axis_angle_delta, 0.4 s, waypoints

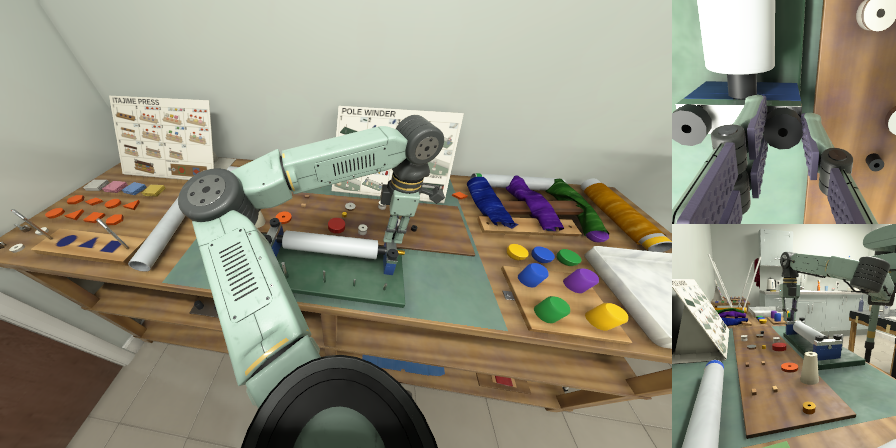R 638 -133 105, 0 0 -100, 100 -9 0, 24. Base. Head 2 45. Camera 237 2 530, 71 2 -71, 3 -100 0

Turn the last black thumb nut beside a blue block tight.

position: 0.0 -0.1 0.0; rotation: 0.00 0.00 -1.00 51.7; gripper: 0.0
base: 0.0 0.0 0.0
